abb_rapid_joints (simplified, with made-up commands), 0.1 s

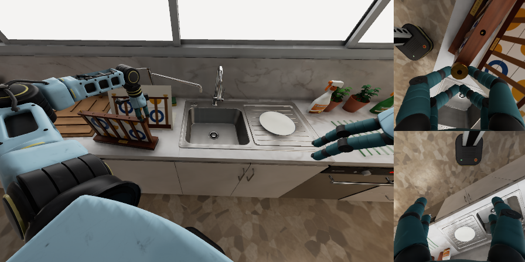R joints -37 136 67 111 -50 94 150, 380 -158 1403, 0 0 -100, 0 100 0, 112, tips 19 -66 131, 19 66 131, -19 66 131, -19 -66 131. L joints -31 95 20 88 94 -79 -127, 415 541 1164, 1 1 -100, 60 80 2, 22, tips 19 19 130, 19 -19 130, -19 -6 126, -19 6 127. Torso joints 933. Base. Head 32 49. Camera 120 41 1630, 56 35 -75, 52 -85 0
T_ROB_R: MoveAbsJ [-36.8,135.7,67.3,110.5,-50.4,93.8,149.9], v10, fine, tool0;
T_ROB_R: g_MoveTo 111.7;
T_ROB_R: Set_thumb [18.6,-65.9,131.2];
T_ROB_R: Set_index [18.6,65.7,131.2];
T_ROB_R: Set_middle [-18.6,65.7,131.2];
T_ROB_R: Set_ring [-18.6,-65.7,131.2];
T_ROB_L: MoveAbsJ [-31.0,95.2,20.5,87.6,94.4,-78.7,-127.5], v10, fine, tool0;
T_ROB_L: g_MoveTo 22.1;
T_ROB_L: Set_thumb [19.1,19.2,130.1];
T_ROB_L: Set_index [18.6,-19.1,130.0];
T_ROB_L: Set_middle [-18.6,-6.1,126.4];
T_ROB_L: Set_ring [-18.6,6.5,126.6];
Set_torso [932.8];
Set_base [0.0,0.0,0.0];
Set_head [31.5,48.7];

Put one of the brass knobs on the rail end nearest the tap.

T_ROB_R: MoveAbsJ [-36.9,135.8,67.4,110.4,-50.4,93.7,149.9], v10, fine, tool0;
T_ROB_L: MoveAbsJ [-28.0,91.1,20.6,90.2,90.8,-81.6,-155.8], v200, fine, tool0;
T_ROB_L: g_MoveTo 6.9;
T_ROB_L: Set_thumb [19.0,8.3,126.3];
T_ROB_L: Set_index [17.6,-1.0,123.0];
T_ROB_L: Set_middle [-18.6,-1.2,124.2];
T_ROB_L: Set_ring [-18.6,1.8,124.4];
